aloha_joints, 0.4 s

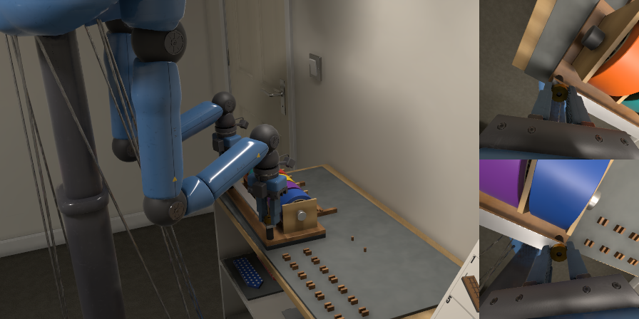R joints -21 -11 120 0 -109 167, 338 -115 97, 0 0 -100, 57 -82 0, 28. L joints 7 -12 121 0 -109 -167, 349 249 97, 0 -1 -100, 34 -94 1, 27. Torso joints 801. Base. Camera -153 -1403 814, 29 88 -37, 94 -33 -7
[0.128, -0.217, 2.116, 0.008, -1.900, -2.918, 0.29, -0.375, -0.200, 2.102, -0.004, -1.899, 2.914, 0.30, 0.801, 0.000, 0.000, 0.000]

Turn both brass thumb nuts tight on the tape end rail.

[0.124, -0.216, 2.115, 0.008, -1.900, -2.952, 0.39, -0.374, -0.200, 2.101, -0.004, -1.898, 2.949, 0.41, 0.801, 0.000, 0.000, 0.000]
